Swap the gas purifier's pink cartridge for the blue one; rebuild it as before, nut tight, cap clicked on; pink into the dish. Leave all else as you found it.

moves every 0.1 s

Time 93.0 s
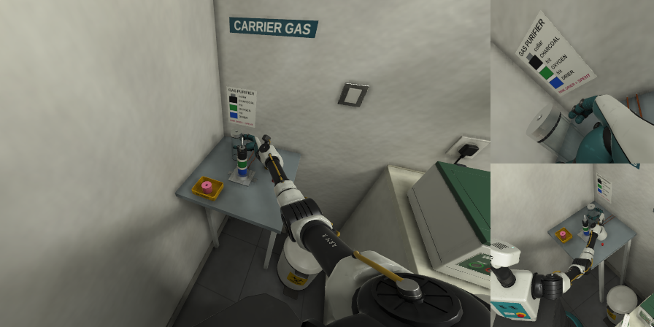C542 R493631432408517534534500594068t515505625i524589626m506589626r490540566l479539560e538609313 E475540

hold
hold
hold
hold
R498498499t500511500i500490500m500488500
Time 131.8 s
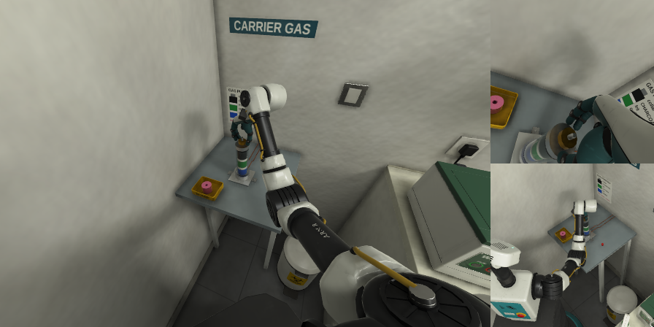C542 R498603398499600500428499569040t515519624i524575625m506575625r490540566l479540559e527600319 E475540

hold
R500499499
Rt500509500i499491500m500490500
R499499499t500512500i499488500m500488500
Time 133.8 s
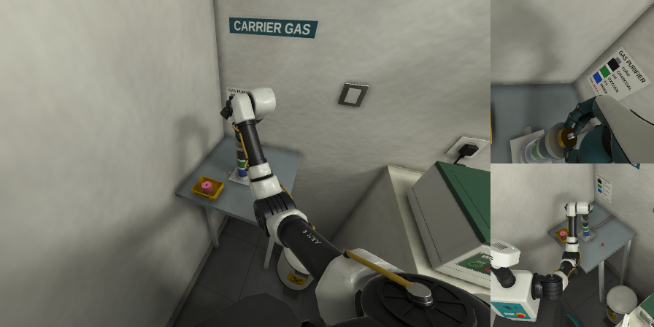C542 R498604398499600500464500593021t509529623i525566625m506565624r490542557l478542551e519604315 E475540

R499498498500559499500t511526491m500489496r500501499
R498498498500558499500t515525491i497487496
R496497498501547499500i497486496m500493498r500501499
R494497498501532499500t517522492i497485496m500497499
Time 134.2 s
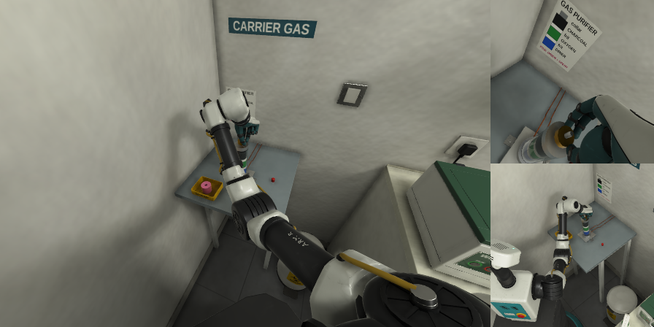C542 R499604398500600500543500590013t506534622i524566625m506558623r490543556l478542551e505601311 E475540

R494497500501522500500
R494497500501520500500
R493497501501519500500t519520492i498485494
R493497501500519500500
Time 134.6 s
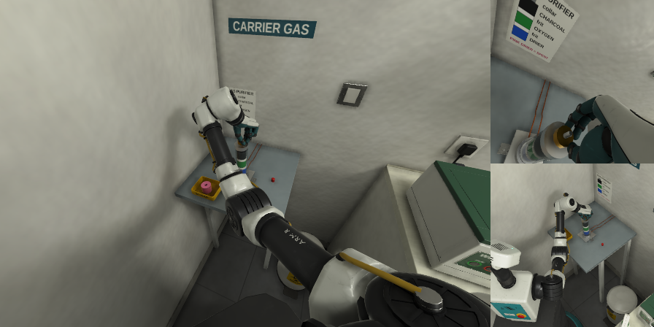C542 R499605397501600500566499575009t506537621i523565624m506556622r490543556l478542550e501597312 E475540

R493497502500513501500t520518493i498486495m500498499
Rt511521493i498485496m500494498
R492496503501501501500
hold
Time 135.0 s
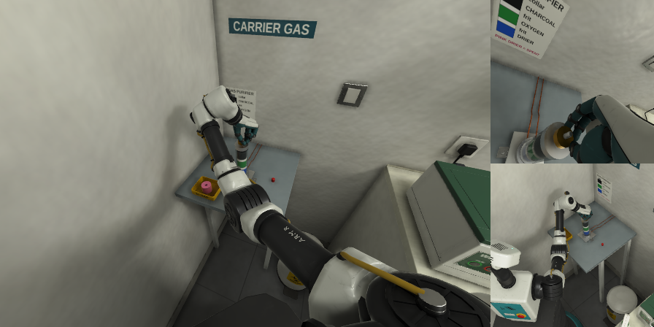C542 R499605397501600500572499569005t504539621i524564625m506554622r490543556l478542550e500595313 E475540

Rt512515495i498487496m500497499
Rt512512497i498489497m500498500r499500500l500500501
Rt511501500i499496499m500506502r500499504l501499503
Rt511486503i500506500m501516503r500498508l501497504
R493496502t510480503i500511500m501520503r500498505l501498507
Rt513481502i500511500m501515501r500500502l500499503
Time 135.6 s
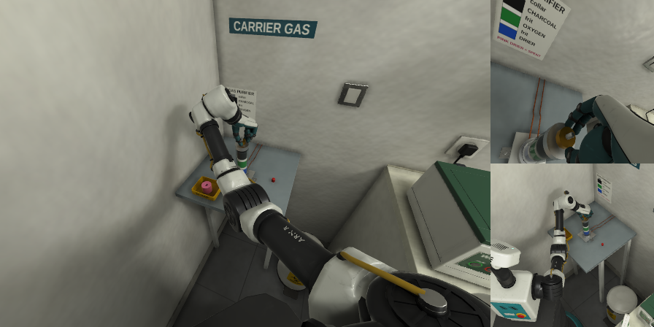C542 R498604398501600500572499569022t507529623i524568625m506565625r490541561l479540554e500594313 E475540

Rt508488500m500507500r500500502l500500502
Rt502497500i500502500l500500502
Rt499501500r500500502l500499502
Ri500499500r500500502l500500502
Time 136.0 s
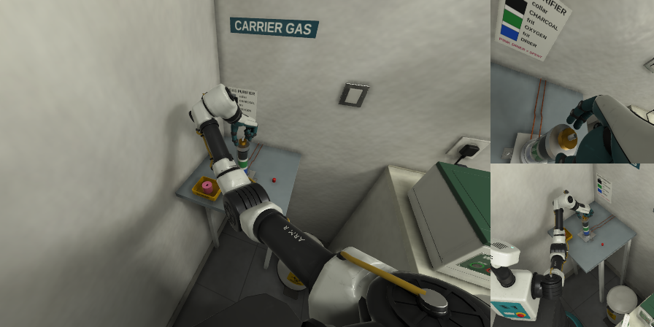C542 R498604398500600500572500569045t516516624i524577625m506576625r490541564l478539559e501594313 E475540

hold
R499493499r500500502
R499480499
R505473497500498500500
